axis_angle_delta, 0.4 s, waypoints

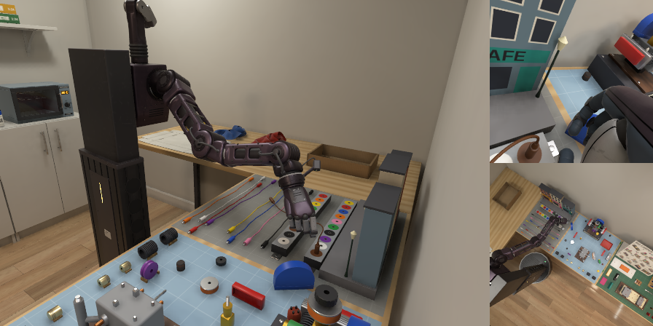R -57 -785 86, 15 -16 -97, -74 -67 0, 7, tips 15 25 90, 16 53 91, 5 36 57, -8 34 50, -18 33 45. Base. Camera -648 -1025 490, 75 56 -35, 60 -80 3

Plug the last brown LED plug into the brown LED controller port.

position: -0.4 3.6 4.7; rotation: 0.24 0.33 0.91 9.1; thumb: 0.0 0.0 0.0; index: -0.1 0.1 0.0; middle: 0.0 0.0 0.5; ring: 0.0 -0.1 0.4; little: 0.0 0.0 0.2
base: 0.0 0.0 0.0
